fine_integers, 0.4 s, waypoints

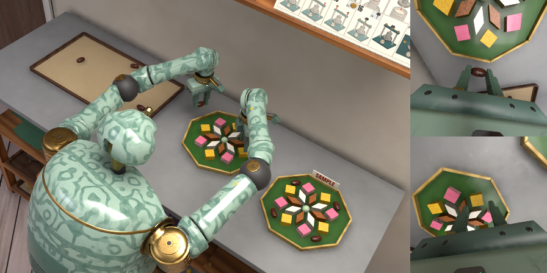R 671 -74 74, -1 0 -100, -60 -80 0, 44. L 686 159 93, -1 0 -100, -96 28 1, 33. Base. Camera -329 -685 1377, 52 42 -74, 68 -73 8
67127,-7353,7416,29769,-9967,-76,4447,68635,15873,9276,18826,-25115,-121,3294,0,0,0

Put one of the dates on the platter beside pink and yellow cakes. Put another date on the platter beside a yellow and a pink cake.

61576,-10973,9324,31164,-3746,-25,4425,69347,12998,9301,18829,-25126,-116,3073,1,-7,-1
